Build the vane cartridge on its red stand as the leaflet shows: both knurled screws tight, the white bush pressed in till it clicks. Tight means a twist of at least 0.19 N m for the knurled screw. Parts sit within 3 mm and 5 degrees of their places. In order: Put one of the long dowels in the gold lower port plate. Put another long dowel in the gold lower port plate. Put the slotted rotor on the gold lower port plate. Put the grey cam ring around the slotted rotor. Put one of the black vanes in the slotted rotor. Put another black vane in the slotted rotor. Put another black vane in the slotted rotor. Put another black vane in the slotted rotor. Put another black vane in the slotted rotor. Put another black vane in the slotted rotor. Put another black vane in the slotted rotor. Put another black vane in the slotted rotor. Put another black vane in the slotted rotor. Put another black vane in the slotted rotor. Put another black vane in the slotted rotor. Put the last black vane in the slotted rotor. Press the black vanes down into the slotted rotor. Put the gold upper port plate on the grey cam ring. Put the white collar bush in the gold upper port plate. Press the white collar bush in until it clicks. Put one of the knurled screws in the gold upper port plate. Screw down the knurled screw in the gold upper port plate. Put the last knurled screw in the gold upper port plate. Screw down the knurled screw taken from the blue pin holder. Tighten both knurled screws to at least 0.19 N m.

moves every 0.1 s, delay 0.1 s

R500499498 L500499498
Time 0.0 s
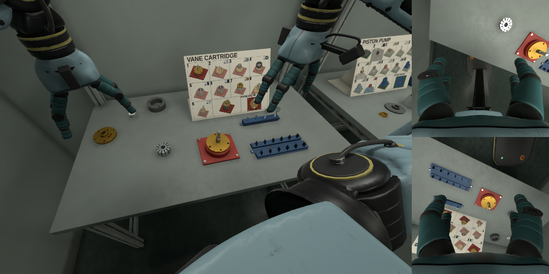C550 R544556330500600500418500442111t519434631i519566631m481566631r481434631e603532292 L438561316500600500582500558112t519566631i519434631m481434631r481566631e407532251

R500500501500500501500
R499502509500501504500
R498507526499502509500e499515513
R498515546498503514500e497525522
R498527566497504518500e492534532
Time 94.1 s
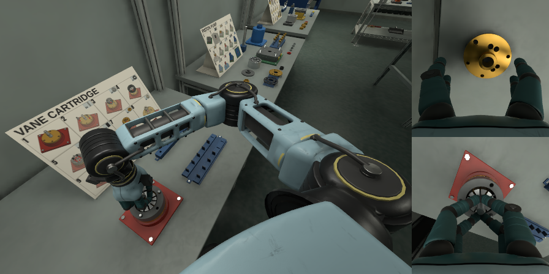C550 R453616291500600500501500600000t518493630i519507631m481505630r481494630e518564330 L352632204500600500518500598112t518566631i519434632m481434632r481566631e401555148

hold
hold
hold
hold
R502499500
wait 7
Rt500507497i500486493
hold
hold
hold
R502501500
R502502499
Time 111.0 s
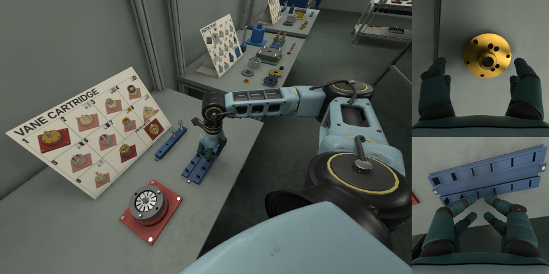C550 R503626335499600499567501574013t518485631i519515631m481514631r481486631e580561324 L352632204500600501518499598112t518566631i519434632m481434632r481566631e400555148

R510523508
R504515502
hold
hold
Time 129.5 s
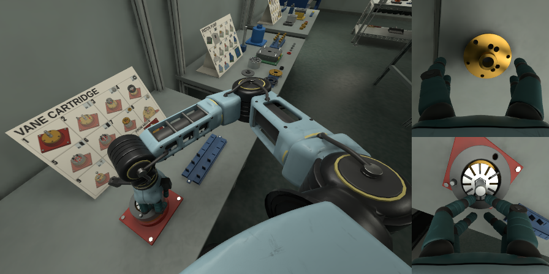C550 R464619290500600500502500600013t518485631i519515631m481514631r481486631e527564333 L352632204500600500518500598112t518566631i519434632m481434632r481566631e401555148

R510471509500505500500
R522478521500508500500
R535494534499512500500
R547512545499515500500
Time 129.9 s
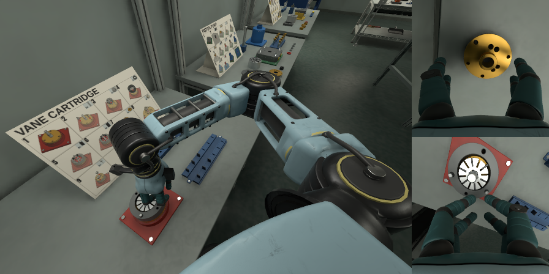C550 R468611295500600500508500600013t518485631i519515631m481515631r481486631e531560334 L352632204500600501518499598112t518566631i519434632m481434632r481566631e401555148

R552521551500517500500
R554524552500517499500
R554525552500518499500
R554524552500517499500
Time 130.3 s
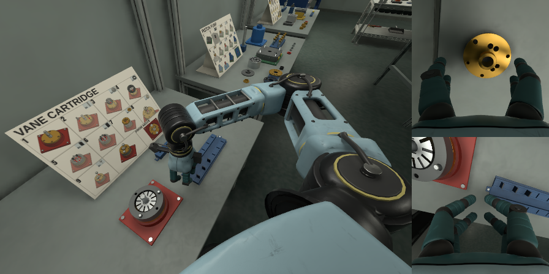C550 R484618311499600499527501596013t518485631i519515631m481515631r481486631e555561334 L352632204500600501518500598112t518566631i519434632m481434632r481566631e400555148

R553524551501517500500
R547525546501516500500
R538528537501514499500
R526529524501510499500
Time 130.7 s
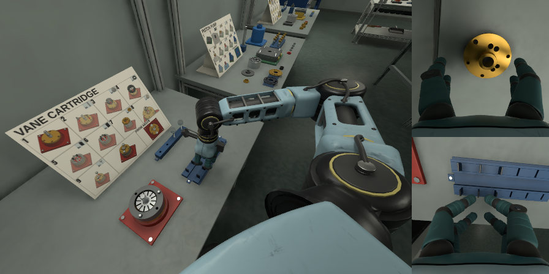C550 R501626328499600499545501589013t518485631i519515631m481515631r481486631e576561327 L352632204500600501518499598112t518566631i519434632m481434632r481566631e400555148

R514527513
R506520504
R502511501
hold
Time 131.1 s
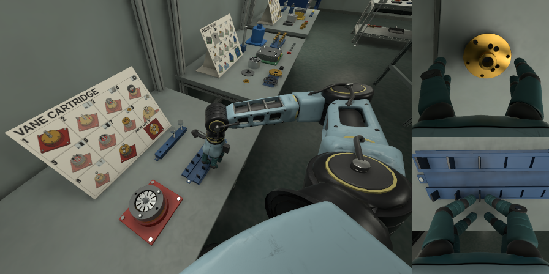C550 R506635332500600500551500586013t518485631i519515631m481515631r481486631e580562324 L352632204500600500518500598112t518566631i519434632m481434632r481566631e400555148

hold
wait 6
R500500499
hold
hold
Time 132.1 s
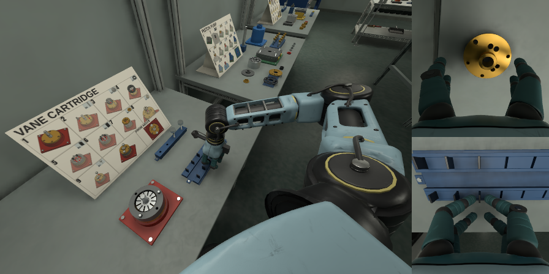C550 R506635333500600500551500586013t518485631i519515631m481515631r481486631e580562324 L352632204500600500518500598112t518566631i519434632m481434632r481566631e400555148

hold
R501499499t500505500i500496500m500496500r500504500
R501499498
Rt500505500i500496500r500504500
Rt500505500i500496500m500496500r500504500
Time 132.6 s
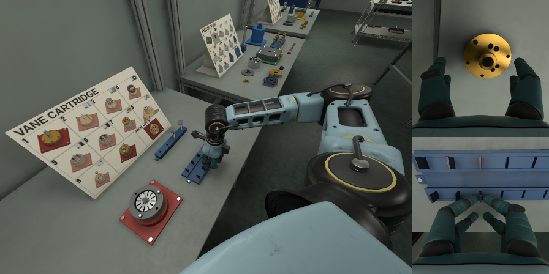C550 R506635332500600500551500586006t518489631i519512631m481512631r481489631e580562324 L352632204500600500518500598112t518566631i519434632m481434632r481566631e400555148

Rt500505500i500496500m500496500r500504500
Rt500505500i500496500m500496500r500504500
Rt500500499i500501500m500496500r500504500
Rt500499499m500496500r500504500
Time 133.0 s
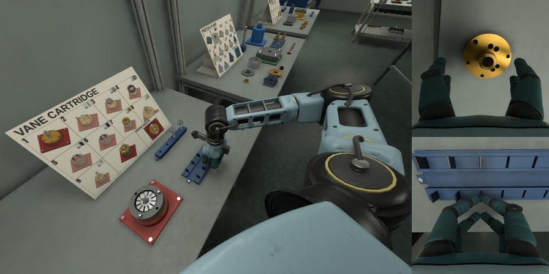C550 R506635332500600500551500586000t518493632i519510631m481508631r481493631e580562324 L352632204500600500518500598112t518566631i519434632m481434632r481566631e400555148

Rt500504498i500494497m500496498r500504498
Rt500508498i500489496m500492496r500508496
Rt500510496i500485494m500488494r500512493
Rm500489494
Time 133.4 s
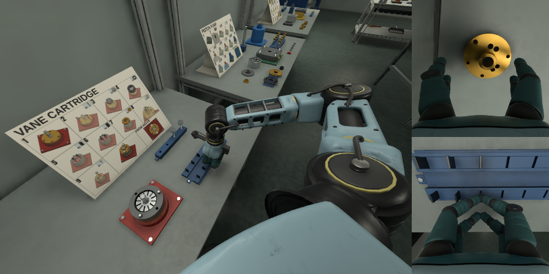C550 R506635332500600500551500586000t518494631i519509631m481506630r481494631e580562324 L352632204500600500518500598112t518566631i519434632m481434632r481566631e400555148

R501496499
R501488499
R498476497500504500500
R493466493500509500500e498490503
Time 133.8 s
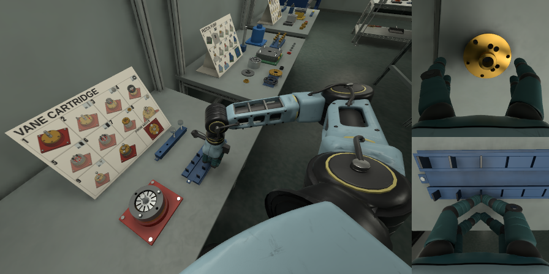C550 R506633332500600500551500586000t518495631i519509631m481506630r481495630e580562324 L352632204500600500518500598112t518566631i519434632m481434632r481566631e400555148

R480463484500516500500e486492510
R466466472500523500500e467495518
R453471463500527500500e452501523
R447473457500529500500
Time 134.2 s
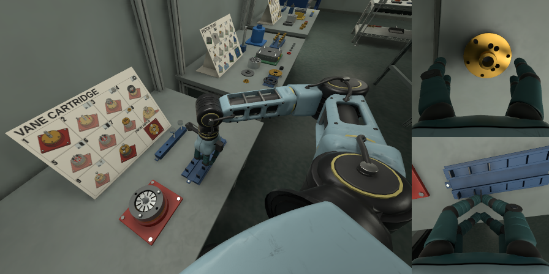C550 R498621326500600501567500574000t518495631i519509631m481506630r481495630e576560327 L352632204500600500518500598112t518566631i519434632m481434632r481566631e400555148

R445474455499530500500
R445474454499531500500
R444474454500531501500
R444474454500531501500
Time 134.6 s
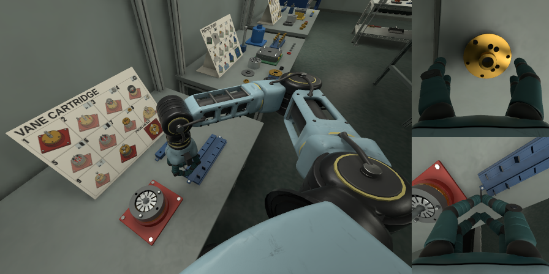C550 R479613311500600500588500547000t518495631i519509631m481506630r481495630e555561334 L352632204500600500518500598112t518566631i519434632m481434632r481566631e400555148

R445478454500530501500
R446484455500530501500e427494488
R454498461500526501500e439497485
R468516473500520501500
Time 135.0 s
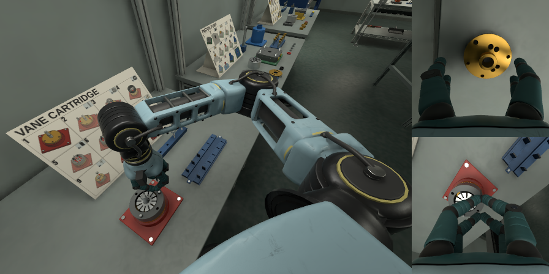C550 R460606296501600501599499514000t518495631i519509631m481506630r481495630e529560334 L352632204500600500518500598112t518566631i519434632m481434632r481566631e401555148

R483527485500513501500
R494528494
R500521499
R501512500
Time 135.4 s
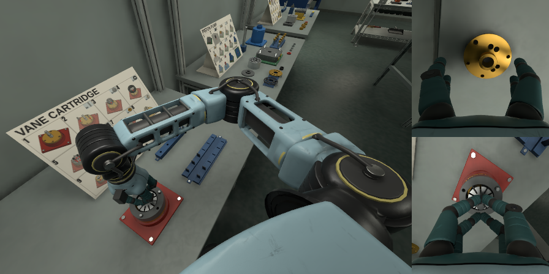C550 R453614291501600501600499499000t518495631i519509631m481506630r481495630e518562330 L352632204500600500518500598112t518566631i519434632m481434632r481566631e401555148

hold
hold
hold
hold
hold
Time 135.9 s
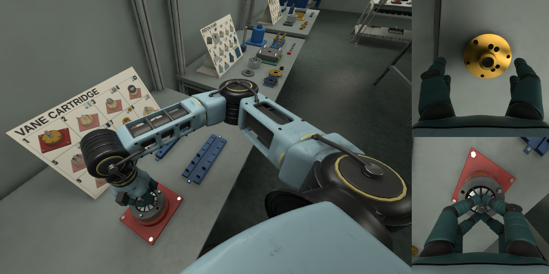C550 R453616291500600501600500499000t518495631i519509631m481506630r481495630e518563330 L352632204500600500518500598112t518566631i519434632m481434632r481566631e401555148

hold
R502500500
hold
hold
R502499500
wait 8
R501500500
hold
R501502500
R501503500500499500500
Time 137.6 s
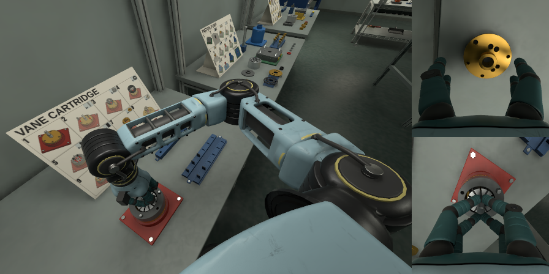C550 R453616291500600501600500499000t518495631i519509631m481506630r481495630e519563330 L352632204500600500518500598112t518566631i519434632m481434632r481566631e401555148

R501505500
R501505500
R502506500
R502505499
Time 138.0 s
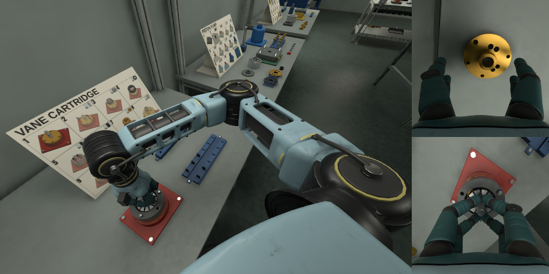C550 R453617291500600501600500499000t518495631i519509631m481506630r481495630e519564330 L352632204500600500518500598112t518566631i519434632m481434632r481566631e401555148

R502506499
R501505500
R501505500
hold
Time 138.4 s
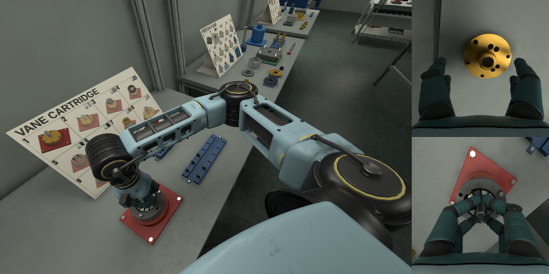C550 R453619291500600501600500499000t518495631i519509631m481506630r481495630e519565330 L352632204500600500518500598112t518566631i519434632m481434632r481566631e401555148

hold
hold
hold
Rt500504498i500493497m500495497r500505497
Rt499500500i500501500m500501500r500501500
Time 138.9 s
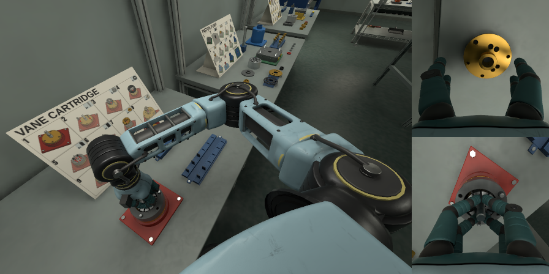C550 R453620291500600501600500499000t518495631i519509631m481506630r481495630e519565330 L352632204500600500518500598112t518566631i519434632m481434632r481566631e401555148

Rt500498500i500502500m500502500r500498500
Rt500496500i500504500m500504500r500496500
Rt500492500i500506500m500505500r500493500
Rt500493500m500505501
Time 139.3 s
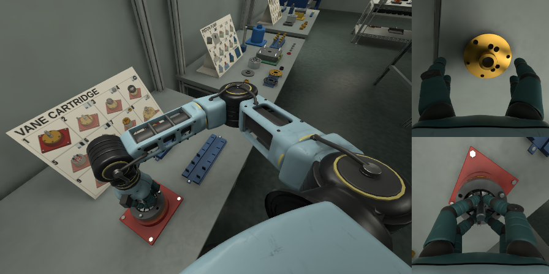C550 R453620291500600501600500499004t518491631i519512631m481509630r481492630e519565330 L352632204500600500518500598112t518566631i519434632m481434632r481566631e401555148

Ri500502500m500504501r500495501
hold
R501494500
R502485500m500501500r500499500
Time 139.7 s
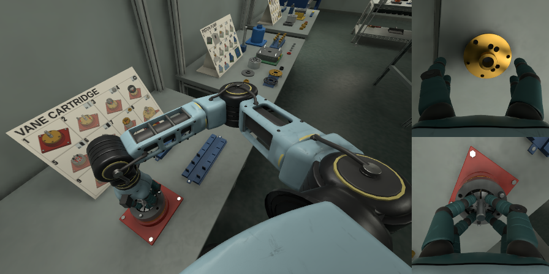C550 R453620291500600501600500499013t518486631i519515631m481513631r481487631e519565330 L352632204500600500518500598112t518566631i519434632m481434632r481566631e401555148

R505475504500497500500r500499500
R511467511500491500500
R522472524500482500500
R536487540500475500500
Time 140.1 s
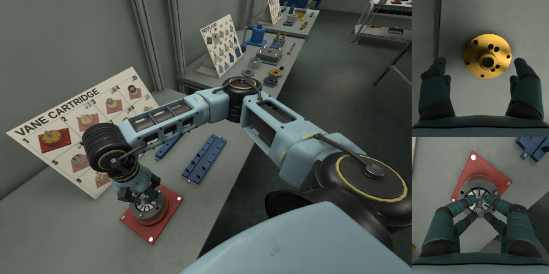C550 R455612293500600501600500505013t518485631i519515631m481514631r481486631e520562331 L352632204500600501518500598112t518566631i519434632m481434632r481566631e401555148

R547506552499469500500
R552519557499467500500
R553526558500466499500
R552528557500466499500
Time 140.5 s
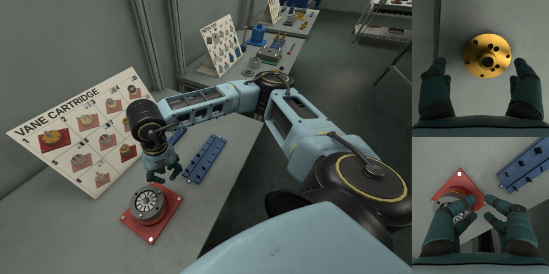C550 R469614310499600500592501539013t518485631i519515631m481514631r481486631e539561335 L352632204500600501518500598112t518566631i519434632m481434632r481566631e401555148

R551528557501466499500
R551528557500466500500
R547530551501468500500
R539532542500472500500
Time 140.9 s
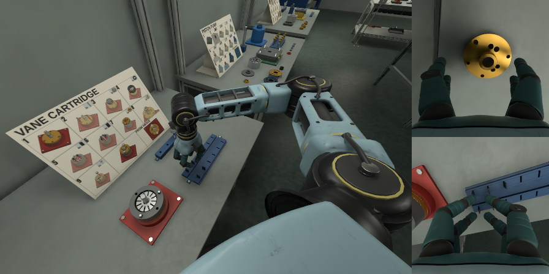C550 R486623329500600499570501572013t518485631i519515631m481514631r481486631e561562333 L352632204500600501518499598112t518566631i519434632m481434632r481566631e401555148

R527531528501479500500
R514528515501488500500
R506520506
R502512501
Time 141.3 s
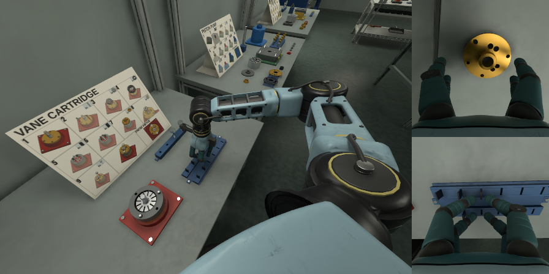C550 R495634338500600500552501586013t518485631i519515631m481514631r481486631e569563329 L352632204500600500518500598112t518566631i519434632m481434632r481566631e400555148

hold
hold
hold
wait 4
Rt500504500i500495500m500495500r500505500
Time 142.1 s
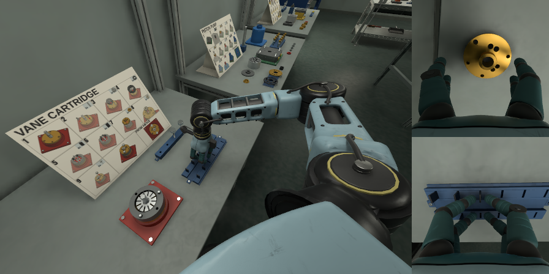C550 R495636338500600500551500586013t518485631i519515631m481514631r481486631e569564329 L352632204500600500518500598112t518566631i519434632m481434632r481566631e400555148

hold
Rt500504500i500495500
Rt500504500i500495500m500495500r500505500
Rt500504500i500495500m500495500r500505500
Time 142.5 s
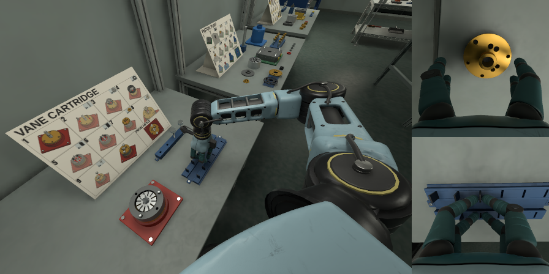C550 R495636338500600500552500586004t518489631i519510631m481510631r481490631e569564329 L352632204500600500518500598112t518566631i519434632m481434632r481566631e400555148

Rt500504500i500495500m500495500r500505500
Rt500501500i500498499m500499500r500501500
Rt500503498i500493496m500495497r500505497
Rt500506497i500489494m500490495r500510495
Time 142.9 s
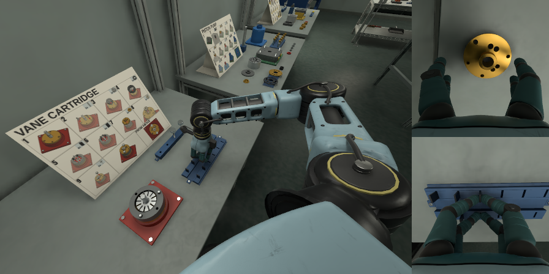C550 R495636339500600500552500586000t518491631i519508632m481507632r481493632e569564329 L352632204500600500518500598112t518566631i519434632m481434632r481566631e400555148

Rt500508496i500487494m500488494r500512494
hold
hold
R501491500
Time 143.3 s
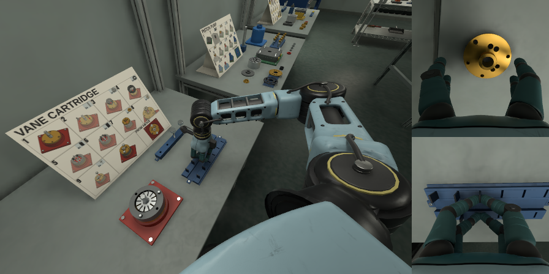C550 R495636338500600500552500586000t518492630i519507631m481506630r481494630e569564329 L352632204500600500518500598112t518566631i519434632m481434632r481566631e400555148

R500482499500499500500
R496471495500494500500
R491464488500488500500e494488504
R479464475500480500500e482490508
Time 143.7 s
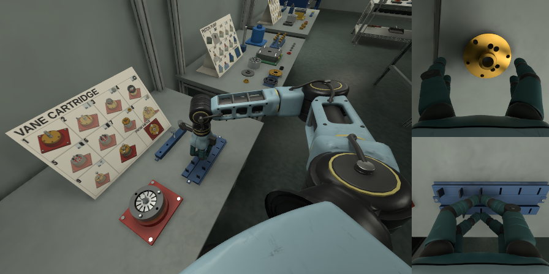C550 R494629338500600500549500587000t518492630i519507631m481506630r481494630e570563329 L352632204500600500518500598112t518566631i519434632m481434632r481566631e400555148

R468468462499474500500e469493511
R460472452499471500500e457495513
R457473448499470500500
R456473447500469500500
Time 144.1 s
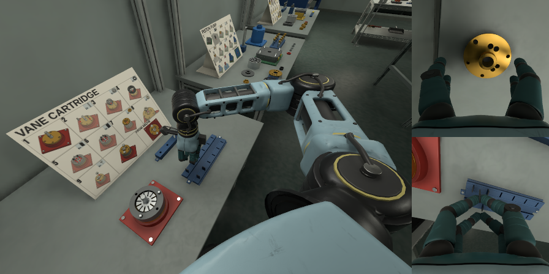C550 R483619325500600500521500598000t518492630i519507631m481506630r481494630e561560333 L352633204500600500518500598112t518566631i519434632m481434632r481566631e400555148

R456473446500469500500
R456474446500469500500
R455476446499469500500
R456482446499470500500
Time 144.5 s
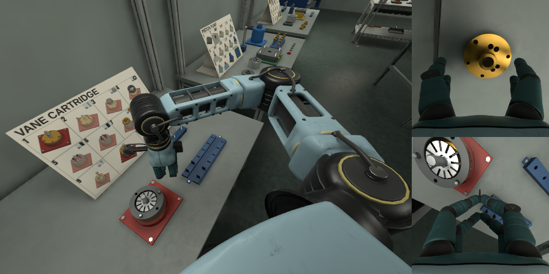C550 R468610308500600500485500599000t518492630i519507631m481506630r481494630e542558335 L352632204500600500518500598112t518566631i519434632m481434632r481566631e401555148

R459491450499471501500
R470508462499477501500
R482523476499484501500
R492529489
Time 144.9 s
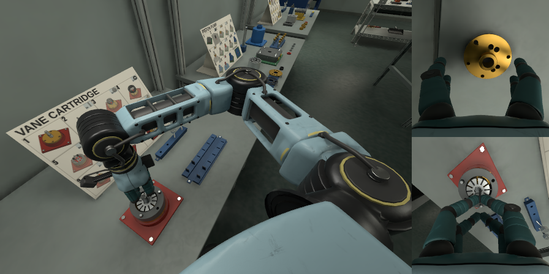C550 R455608292501600500455501589000t518492630i519507631m481506630r481494630e521557332 L352632204500600500518500598112t518566631i519434632m481434632r481566631e401555148

R498525497
R501516500
hold
hold
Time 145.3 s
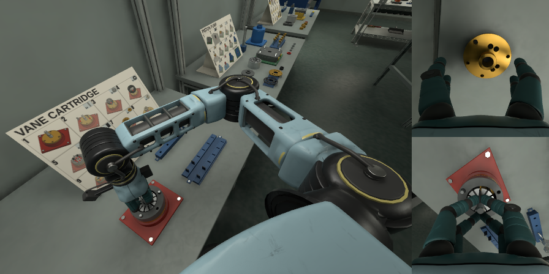C550 R453616290501600499451501587000t518492630i519507631m481506630r481494630e518561330 L352632204500600500518500598112t518566631i519434632m481434632r481566631e401555148

R501500499500500501500
hold
hold
hold
hold
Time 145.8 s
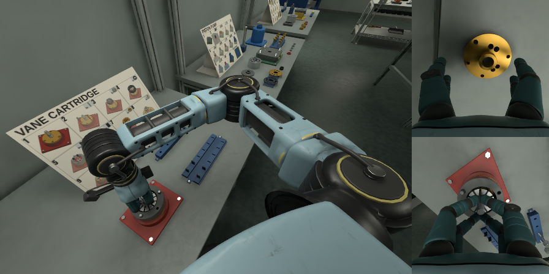C550 R453616290500600499451501587000t518492630i519507631m481506630r481494630e519561331 L352632204500600500518500598112t518566631i519434632m481434632r481566631e401555148

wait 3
R501500501
R501502501
R501503501
R501505500
R501505500
R502506500
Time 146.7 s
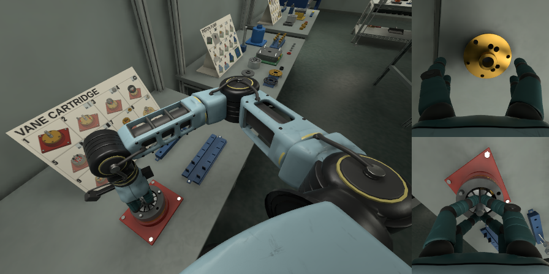C550 R453617291500600499451501587000t518492630i519507631m481506630r481494630e519561330 L352632204500600500518500598112t518566631i519434632m481434632r481566631e401555148

R502505500
R502505500
R501505500
R501505500
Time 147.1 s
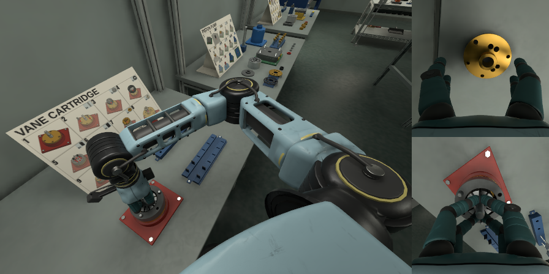C550 R453619291500600499451501587000t518492630i519507631m481506630r481494630e519562330 L352632204500600500518500598112t518566631i519434632m481434632r481566631e401555148

hold
hold
hold
Rt500506498i500491496m500491496r500509496
Rt500502499i500497499m500497499r500503499
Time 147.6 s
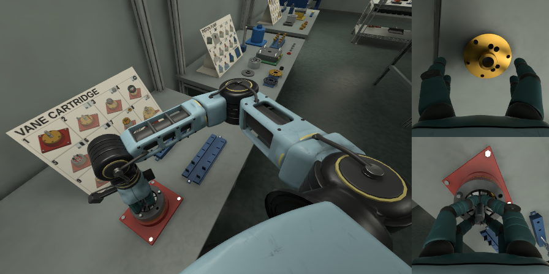C550 R453620291500600499451501587000t518492630i519506631m481506630r481494630e519563330 L352632204500600500518500598112t518566631i519434632m481434632r481566631e401555148

Rt500499500i500501500m500501500r500499500
Rt500497500i500503500m500503500r500497500
Rt500495500i500505500m500505500r500495500
Rt500494500i500507500m500507500r500494500
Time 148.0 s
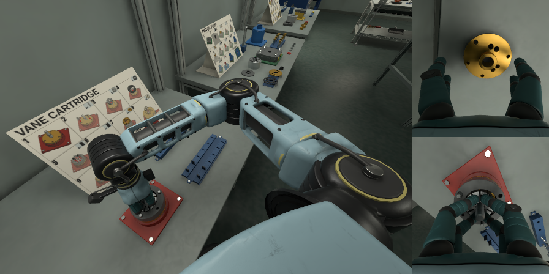C550 R453620291500600499451501587002t518490631i519508631m481508631r481492631e519563330 L352632204500600500518500598112t518566631i519434632m481434632r481566631e401555148

Rt500496500
Ri500506500m500505500r500496500
R501498500
R501491500m500501500
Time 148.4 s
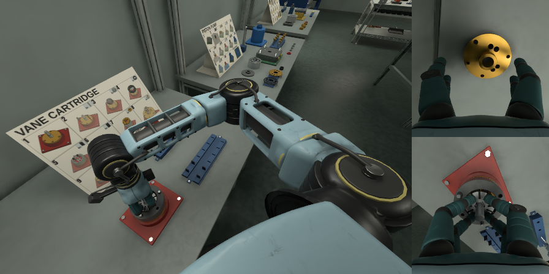C550 R453620291500600499451501587013t518485631i519515631m481514631r481487631e519563330 L352632204500600500518500598112t518566631i519434632m481434632r481566631e401555148

R502481500500501500500i500499500
R508470504501506500500
R516466510500512500500
R532477522500521500500
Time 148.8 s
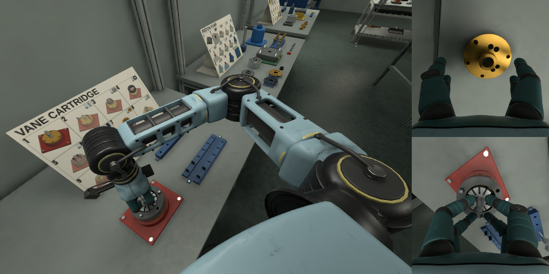C550 R454614291500600500454500589013t518485631i519515631m481514631r481486631e519561331 L352632204500600500518500598112t518566631i519434632m481434632r481566631e401555148

R547494533500528500500
R557512540500533499500
R561522542500535499500e574505506
R561528542500536499500e575505499
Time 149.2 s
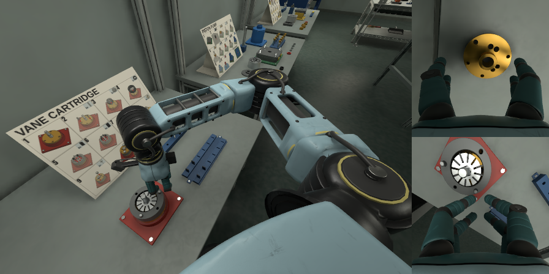C550 R468612302499600500484500599013t518485631i519514631m481514631r481486631e535559335 L352632204500600501518500598112t518566631i519434632m481434632r481566631e401555148

R561530542500536499500
R560531541500535499500
R557530539500534499500
R547532532500530499500
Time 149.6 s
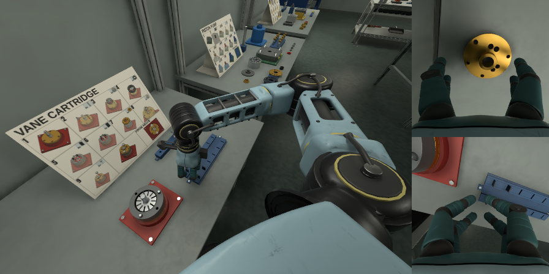C550 R488622316499600499525501597013t518485631i519514631m481514631r481486631e561560333 L352632204500600501518499598112t518566631i519434632m481434632r481566631e401555148

R535533524501525499500
R521530514501516499500
R511525506
R504515502
